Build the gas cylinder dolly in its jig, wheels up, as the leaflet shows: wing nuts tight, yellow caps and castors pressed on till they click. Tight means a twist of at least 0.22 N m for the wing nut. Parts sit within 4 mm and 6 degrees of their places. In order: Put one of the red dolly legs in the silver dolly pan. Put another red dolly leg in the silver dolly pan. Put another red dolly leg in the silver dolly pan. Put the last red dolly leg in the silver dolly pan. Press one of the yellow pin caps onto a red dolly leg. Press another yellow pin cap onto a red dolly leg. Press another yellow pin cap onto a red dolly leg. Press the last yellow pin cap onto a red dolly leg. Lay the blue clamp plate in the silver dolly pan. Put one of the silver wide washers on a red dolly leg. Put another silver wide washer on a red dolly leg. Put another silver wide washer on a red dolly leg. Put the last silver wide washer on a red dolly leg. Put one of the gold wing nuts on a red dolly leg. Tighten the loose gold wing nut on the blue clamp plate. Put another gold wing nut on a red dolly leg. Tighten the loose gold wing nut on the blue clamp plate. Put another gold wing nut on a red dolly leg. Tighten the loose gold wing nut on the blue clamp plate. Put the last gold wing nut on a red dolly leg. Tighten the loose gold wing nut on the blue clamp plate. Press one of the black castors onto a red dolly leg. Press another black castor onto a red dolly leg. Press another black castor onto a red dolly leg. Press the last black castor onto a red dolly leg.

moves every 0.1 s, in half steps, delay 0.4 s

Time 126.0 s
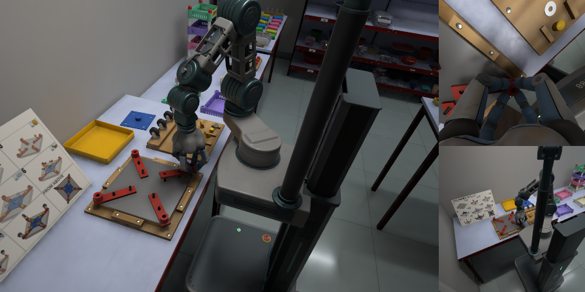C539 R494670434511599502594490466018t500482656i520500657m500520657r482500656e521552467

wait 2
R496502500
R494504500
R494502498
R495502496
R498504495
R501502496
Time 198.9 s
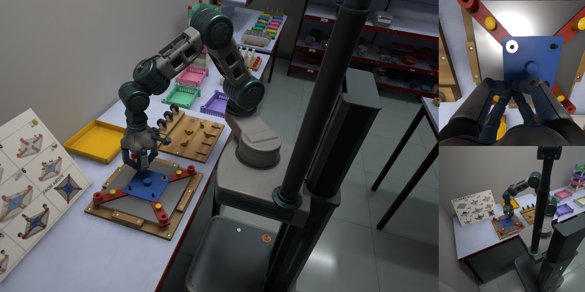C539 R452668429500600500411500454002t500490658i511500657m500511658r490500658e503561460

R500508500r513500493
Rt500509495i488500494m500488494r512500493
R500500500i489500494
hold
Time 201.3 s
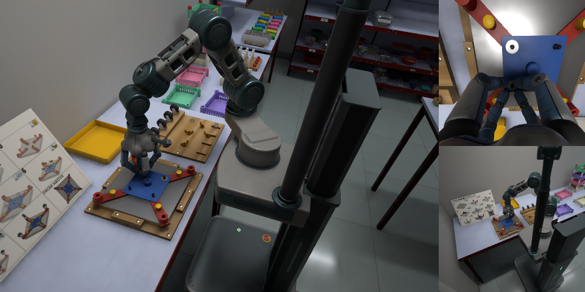C539 R452670429500600500411500454022t500479657i520500658m500520658r480500658e502562459

R549504622
R553508628
R552508630
R551508627
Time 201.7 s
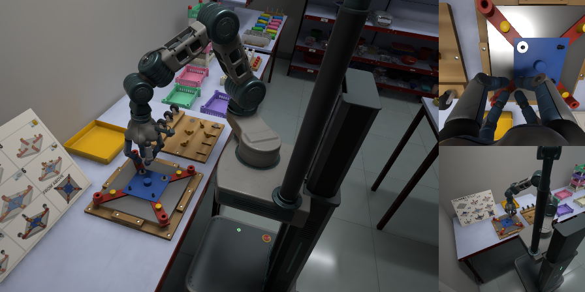C539 R455664437500600500411500454022t500479657i520500658m500520658r480500658e509558465

R553510628
R553510628
R552508630
R550508629e539508537
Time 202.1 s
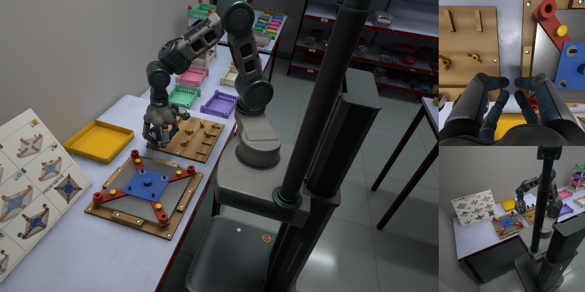C539 R465665463500600500411500454022t500479657i520500658m500520658r479500658e521555476

R551508627
R552508626
R544508612
R533506586
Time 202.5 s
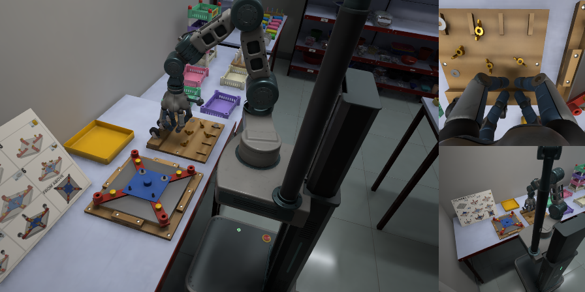C539 R476667490500600499411500454022t500479657i520500658m500520658r479500658e530554484

R524502554
R509500525502502501500
hold
hold
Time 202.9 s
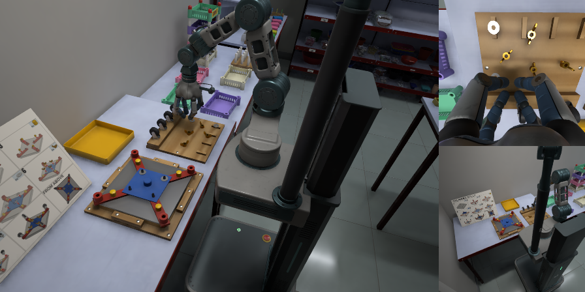C539 R486669515500600499411500454022t500479657i520500658m500520658r479500658e535556492

hold
R500516500
R499530502
R499542502
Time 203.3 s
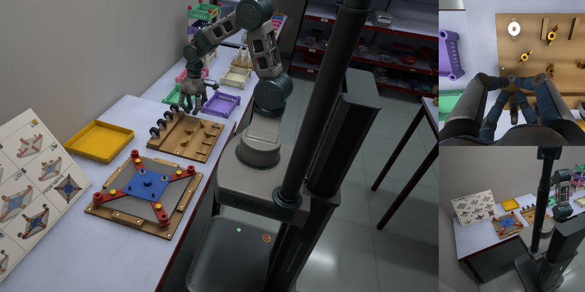C539 R489669523500600500411500455022t500479657i520500658m500520658r479500658e536557495

R499546502
R500538500
R500524500
R500512500
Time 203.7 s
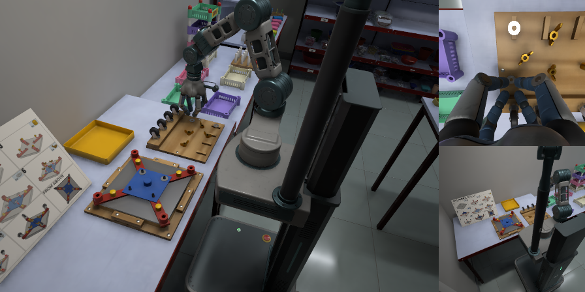C539 R489672523500600500411500455022t500479657i520500658m500520658r479500658e535558496

hold
hold
Rt500504500i495500500m500495500r505500500
hold
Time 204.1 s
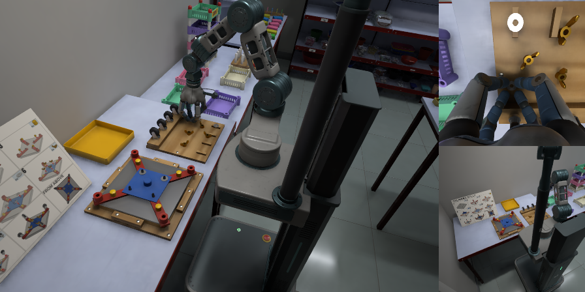C539 R489680523500600500411500455022t500479657i520500658m500520658r479500658e530561498

R500500500t500504500i495500500m500495500r505500500
Rt500505500i495500500m500495500r505500500
Ri495500500m500495500r505500500
Rt500505500i495500500m500495500r505500500
Rt500505500i495500500m500495500r505500500
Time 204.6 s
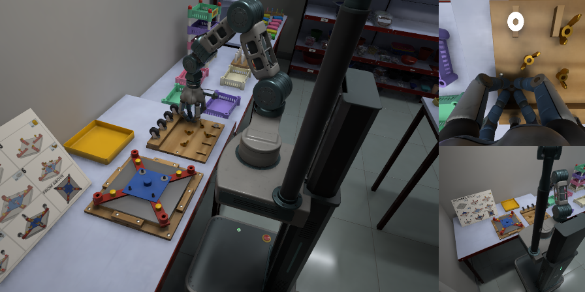C539 R489680523500600500411500455016t500482657i517500658m500517658r483500658e530561498

Rt500505500i494500500m500494500r506500500
Rt500500499i494500499m500493499r506500499
Rt500504497i494500496m500494496r506500496
Rt500507496i490500493m500489493r511500493
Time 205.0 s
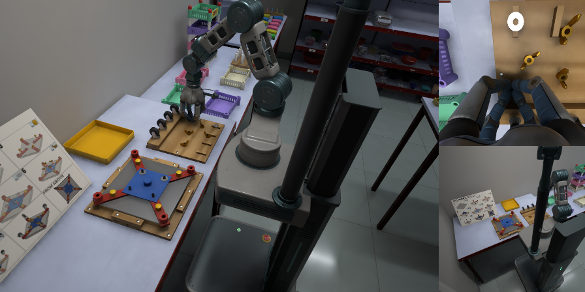C539 R489680523500600500411500455007t500487657i512500658m500513658r488500658e530561498

Ri489500493
R501500498i489500494
hold
hold
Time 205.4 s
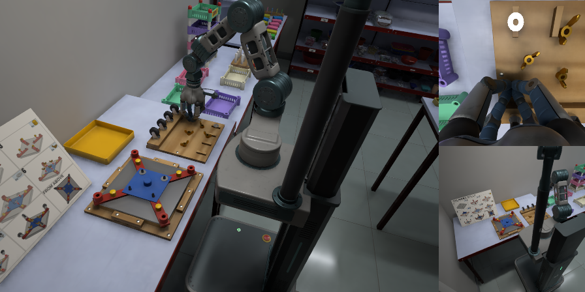C539 R489680523500600500411500455005t500487658i511500659m500511659r489500659e530561498

hold
R500478500t500515491i477500485m500477485r523500485
R499454497t500527482i461500469m500462469r539500469
R492446482t500535472i451500452m500452452r549500452
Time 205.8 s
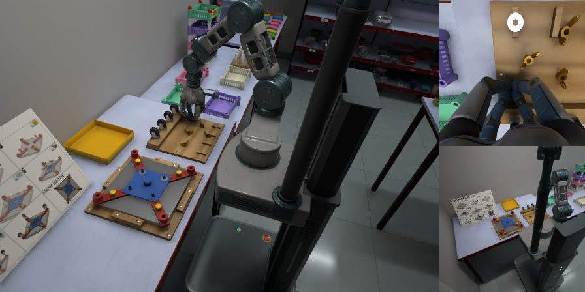C539 R489680523500600500411500455004t500488658i511500658m500511658r489500658e530561498

R484454459m500452451r549500451
R469468426i451500451
R457482395
R454492377
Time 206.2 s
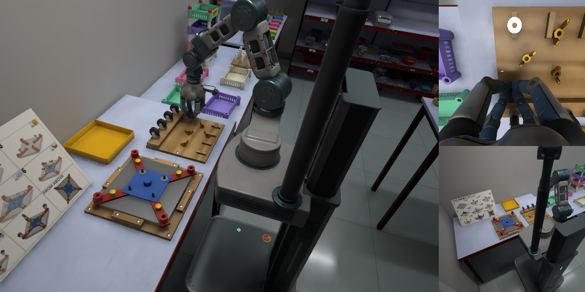C539 R489674522500600500411500455004t500488658i511500658m500511658r489500658e533559497

R451494373
R451494373
R449494373
R451496373e459508462
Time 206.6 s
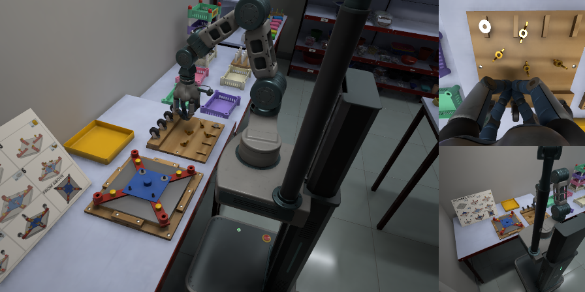C539 R482668505500600500411500455004t500488658i511500658m500511658r489500658e534555489

R451496373
R451494373
R449494373
R449496373
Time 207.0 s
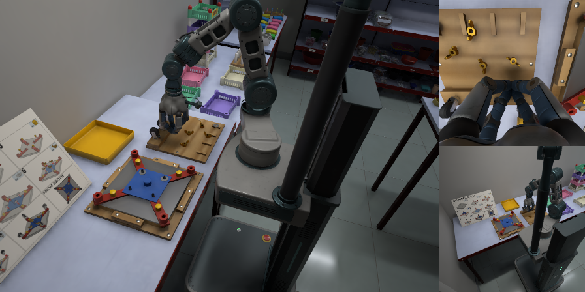C539 R472667479500600501411500455004t500488658i511500658m500511658r489500658e528554481

R451496373
R451494373
R451494373e443528437
R451498378e442532434
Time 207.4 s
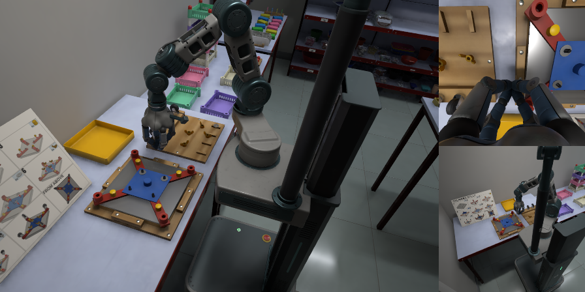C539 R462666453500600501411500455004t500488658i511500658m500511658r489500658e517556473

R456504386
R465514413
R479520444
R492514477
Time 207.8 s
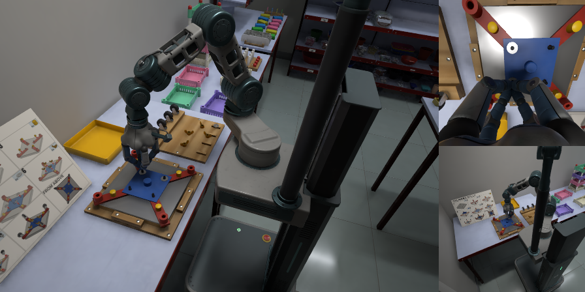C539 R452665426500600501411500455004t500488658i511500658m500511658r489500658e504559460

hold
hold
hold
R500500500
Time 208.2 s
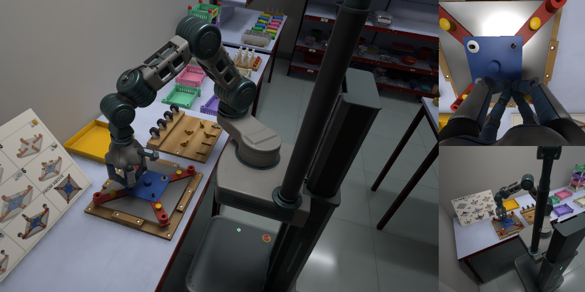C539 R446668410500600500411500455004t500488658i511500658m500511658r489500658e495565449

Rt500531476i455500459m500456459r545500459
R499502497t500527481i461500468m500462468r539500468
R499504497t500522486i468500476m500468476r532500476
R498508499t500516491i475500484m500476484r525500484
R500510500t500512494i481500489m500481489r519500489
R500512500t500511494i483500490m500484490r517500490
